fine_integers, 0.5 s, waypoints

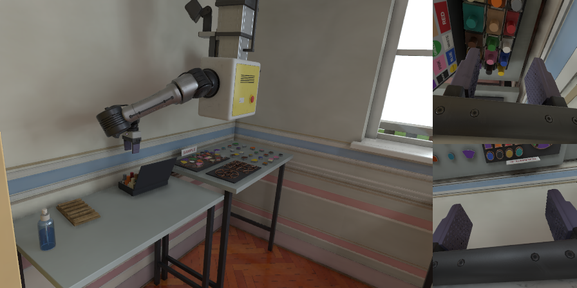R 281 -300 1419, 0 0 -100, 0 100 0, 94. L 407 266 1050, 0 0 -100, 99 -15 0, 58. Base. Camera -643 1210 1476, 48 -84 -26, -85 -52 7
28074,-29955,141905,-21,-31415,-19,9400,40715,26605,105008,23802,20443,-23,5811,0,0,0

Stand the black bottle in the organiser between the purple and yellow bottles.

28054,-30022,141935,-26,-31412,8,9400,41233,27987,103908,23794,20471,-11,5811,-6,5,-1
